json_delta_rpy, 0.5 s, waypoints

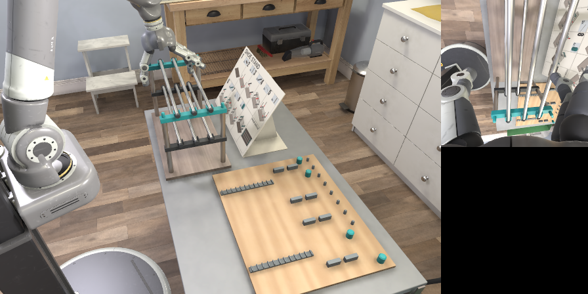R 543 205 314, 13 -5 -99, 93 -35 14, 142, tips 0 -85 177, 30 124 158, 0 81 178, -30 124 157. Base. Camera 49 -799 900, 45 62 -64, 81 -59 -1

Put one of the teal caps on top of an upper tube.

{"arm": {"position": {"x": 49.7, "y": -94.4, "z": 22.0}, "rotation": {"roll": 0.0, "pitch": 0.0, "yaw": -0.1}, "grip": 0.70, "thumb": {"thumb_x": 0.0, "thumb_y": 14.5, "thumb_z": -0.4}, "index": {"index_x": 0.0, "index_y": 1.4, "index_z": -1.1}, "middle": {"middle_x": 0.0, "middle_y": -22.4, "middle_z": -0.5}, "ring": {"ring_x": 0.0, "ring_y": 0.4, "ring_z": -0.3}}, "base": {"forward": -0.1, "left": 0.0, "turn_left": 0.0}}
